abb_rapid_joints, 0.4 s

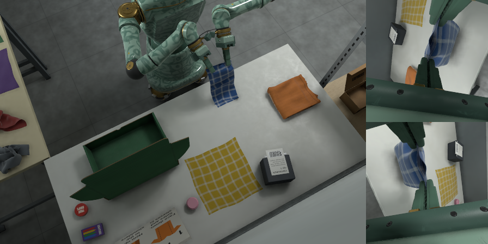R joints 108 23 -64 117 91 -120 27, 597 -29 998, 74 21 -63, 65 0 76, 2. L joints 128 31 -86 118 91 -96 24, 598 53 997, 74 -19 -65, -66 1 -75, 2. Torso joints 136. Base. Camera 1223 -428 2210, -35 13 -93, 45 89 -5
T_ROB_R: MoveAbsJ [107.7,22.6,-64.2,116.7,90.8,-120.1,27.0], vmax, fine, tool0;
T_ROB_R: g_MoveTo 2.2;
T_ROB_L: MoveAbsJ [127.9,31.2,-85.9,118.1,91.4,-96.4,24.4], vmax, fine, tool0;
T_ROB_L: g_MoveTo 2.2;
Set_torso [135.7];
Set_base [0.0,0.0,0.0];

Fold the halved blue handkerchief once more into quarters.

T_ROB_R: MoveAbsJ [112.0,20.9,-62.4,108.1,100.3,-120.5,23.7], vmax, fine, tool0;
T_ROB_R: g_MoveTo 0.1;
T_ROB_L: MoveAbsJ [130.3,29.7,-83.7,109.4,102.5,-96.7,17.4], vmax, fine, tool0;
T_ROB_L: g_MoveTo 0.0;
